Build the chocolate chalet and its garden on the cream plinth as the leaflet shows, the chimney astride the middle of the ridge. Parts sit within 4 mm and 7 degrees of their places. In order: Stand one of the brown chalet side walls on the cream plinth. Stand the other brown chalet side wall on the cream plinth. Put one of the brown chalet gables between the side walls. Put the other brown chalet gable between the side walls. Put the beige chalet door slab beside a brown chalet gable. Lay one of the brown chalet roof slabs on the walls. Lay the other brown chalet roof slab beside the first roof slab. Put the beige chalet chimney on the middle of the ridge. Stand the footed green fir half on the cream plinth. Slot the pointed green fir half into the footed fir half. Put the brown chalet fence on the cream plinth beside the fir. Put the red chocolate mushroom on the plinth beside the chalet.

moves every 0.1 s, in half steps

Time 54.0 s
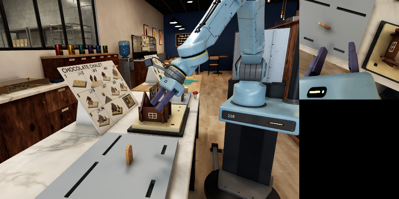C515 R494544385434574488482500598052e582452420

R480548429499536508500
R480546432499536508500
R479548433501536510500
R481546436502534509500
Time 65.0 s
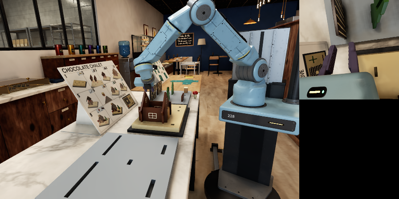C515 R496557496519575563596499472029e546466446

R498510510499504501500
hold
hold
hold
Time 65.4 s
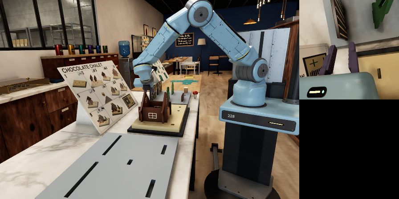C515 R496558497520576562595500470029e545466447

R500506506
R498512513501498501500
R499520520
R499524523501500501500
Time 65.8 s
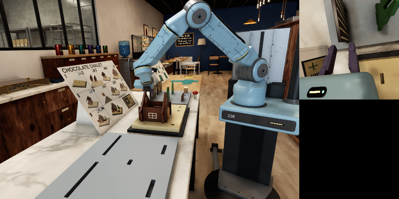C515 R496561500519575563596501470029e544468447

R499524523
R496518517
R496510511
R495506507
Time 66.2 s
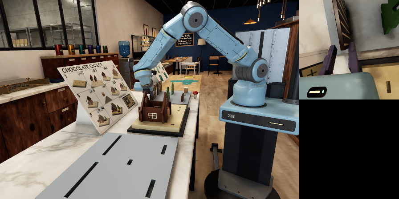C515 R495565503519575563595501470029e541470449

hold
hold
R500500500500500500479
hold
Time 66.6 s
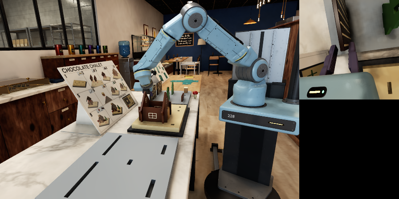C515 R495565504519575563595501470022e541471449

hold
hold
R500500500500500500497
hold
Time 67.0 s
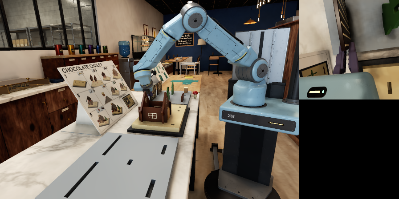C515 R495565504519575563595501470006e541471449

hold
hold
R500494500
R500486500
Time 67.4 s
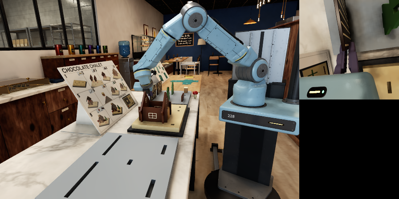C515 R495564504519575563595501470005e541471449

R501474499500498500500
R503462495500496500500
R505454485502490496500
R507456472501484492500
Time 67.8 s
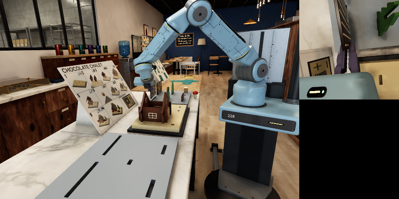C515 R496556501517575564597499476005e545466449

R511462458501476489500
R516468451501470486500
R516472446502466485500
R516474446502466485500
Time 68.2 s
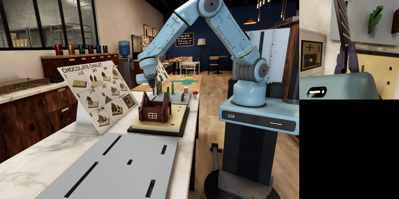C515 R499549491509573568599489498005e553459444

R516474446502466485500
R516474449502466485500
R516476449502466485500
R517474447505466485500
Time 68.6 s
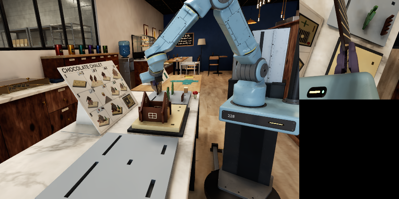C515 R502543479499572570594477524005e562453440

R514476450507468486500
R514476450508468485500
R514474450508466485500
R515474447508466485500
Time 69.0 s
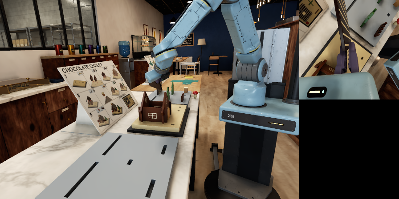C515 R506538468489568572582465545005e570449437

R514476450509468486500
R514478450511468485500
R514474450512468487500
R514476450512468487500
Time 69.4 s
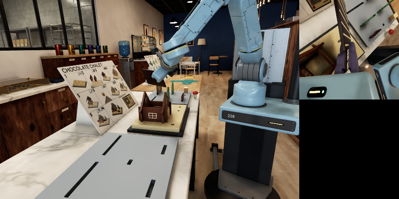C515 R509533457478564574565453560005e578445435

R514482450515468487500
R513492451515468487500
R511506453513468488500
R513516454515468490500
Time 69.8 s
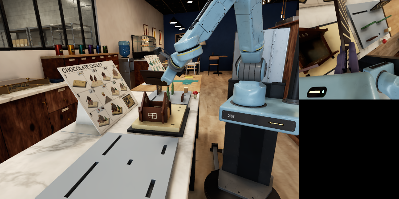C515 R512532446466559573544441568005e583444431

R513526454516470488500
R511532455515472490500
R509532462513474491500
R509530474510482494500
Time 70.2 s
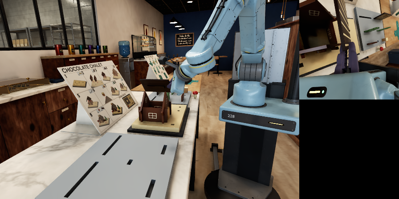C515 R514539437455554571524431568005e584448424

R505524485504490496500
R502516493501494499500
R501506499
R500502500
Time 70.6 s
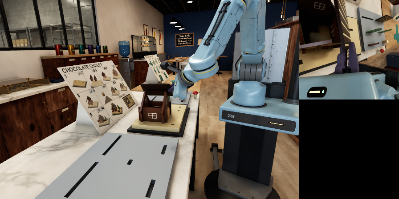C515 R515542436453554570521430568005e583450422

hold
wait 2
R500502500
R500504500
R500506500
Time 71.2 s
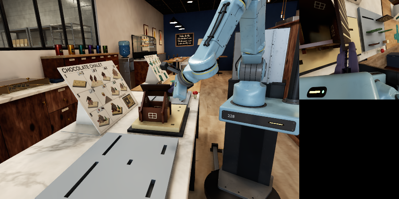C515 R514543436453554570521430568005e583450421

R500508500
R500510500
R500510500
R500510500
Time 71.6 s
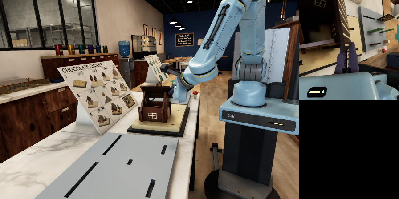C515 R514545436453554570521430568005e582451420

R501510501
R500510503
R499508501501500501500
R500508500
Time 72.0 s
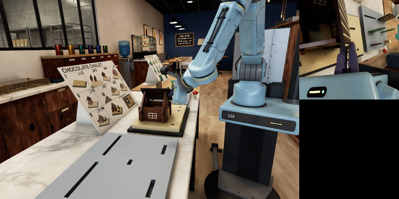C515 R514547436453553570521429568005e581452419

R501510499
R500510500
R500510500
R500508500
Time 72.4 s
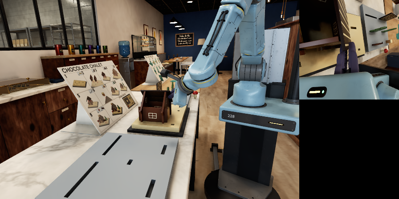C515 R515549436453553570521429568005e580454418

R500506500
hold
hold
R500502500500500500510
hold
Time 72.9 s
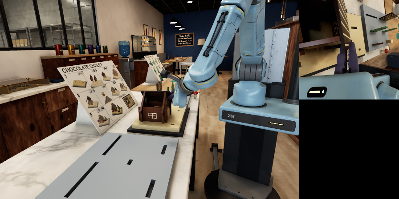C515 R514550436453553570522430568007e580454417

hold
hold
hold
hold
R501498499
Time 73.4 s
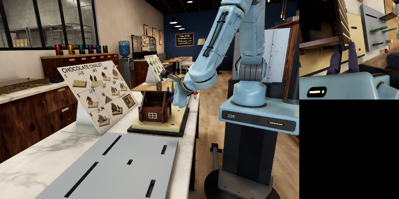C515 R514550436453553570522429568016e580454417

R506496498
R517492495
R524488494496500498500
R523476499493496495500
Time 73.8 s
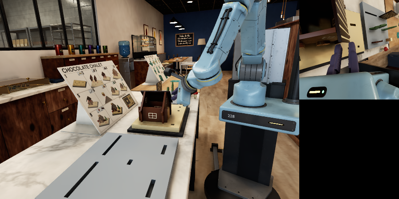C515 R518547435453555569520431569016e582452419

R515462508489490494500
R501450523484484490500
R488444537481480487500
R479458545480476486500
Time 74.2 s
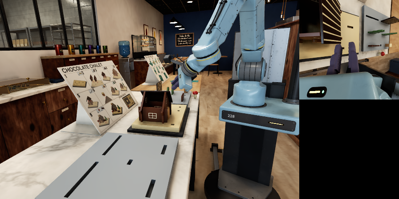C515 R518537441450566555506439579016e589441434

R473476548480474486500
R470496553481472485500
R468512558482472486500
R471522558484470490500
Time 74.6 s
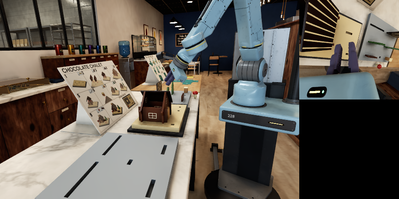C515 R511537453448578535482450585016e590436449

R470524556484468490500
R473524554483468493500
R474522549485470495500
R482520537488476495500e478510490
